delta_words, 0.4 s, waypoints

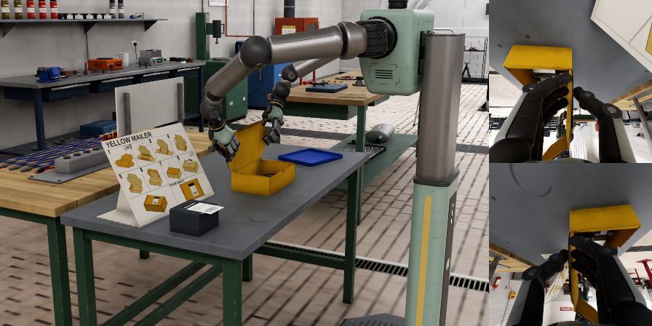R 87 506 2449, -32 82 -48, 86 4 -50, 1, tips 0 -10 146, 23 7 147, 0 8 147, -23 9 147. L -62 506 2161, 23 82 52, -89 -4 46, 5, tips 0 13 145, 23 -8 147, 0 -10 146, -23 -10 147. Base. Camera 661, 0 24 97, 100 0 0

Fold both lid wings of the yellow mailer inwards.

R right 5 near 5 tipnear 1 cw 8 tipright 1 close 1t500531480i500483492m500485493r500485493 L right 6 down 1 near 2 ccw 8 tipright 1 close 5t500487494i500509496m500508497r500508497 B499500500
